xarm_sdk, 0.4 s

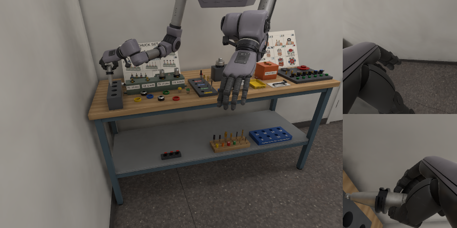R 402 -521 1029, -32 -61 -72, 71 -66 24, 26, tips 16 27 124, 22 66 125, 5 69 125, -12 43 56, -28 40 51. L 569 255 1086, 0 0 -100, -100 0 0, 96, tips 15 12 123, 26 -105 124, 5 -106 125, -16 -106 122, -40 -102 103. Base. Camera 1134 441 1357, -70 -51 -49, -57 82 -5
right.set_servo_cartesian([402.0, -521.3, 1029.1, 161.4, 40.3, 35.0])
right.set_gripper_position(226)
right.move_thumb(15.8, 27.3, 124.1)
right.move_index(22.2, 66.3, 125.1)
right.move_middle(5.0, 69.5, 124.6)
right.move_ring(-11.8, 43.1, 55.7)
right.move_little(-27.8, 40.4, 50.8)
left.set_servo_cartesian([568.9, 255.2, 1085.6, 180.0, -0.1, -90.1])
left.set_gripper_position(850)
left.move_thumb(15.0, 12.0, 123.1)
left.move_index(25.9, -105.4, 124.4)
left.move_middle(5.0, -106.2, 125.3)
left.move_ring(-16.1, -106.3, 121.7)
left.move_little(-39.7, -102.0, 103.2)
base.move(0.0, 0.0, 0.0)

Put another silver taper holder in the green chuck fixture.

right.set_servo_cartesian([308.0, -482.5, 1029.5, 159.4, 48.0, 31.4])
right.set_gripper_position(96)
right.move_thumb(18.9, 58.9, 111.2)
right.move_index(21.2, 50.2, 120.0)
right.move_middle(5.0, 54.9, 118.9)
right.move_ring(-11.6, 43.2, 55.7)
right.move_little(-27.5, 40.1, 51.2)
left.set_servo_cartesian([568.8, 254.9, 1085.4, 180.0, 0.0, -90.1])
base.move(-0.1, 0.1, 0.0)
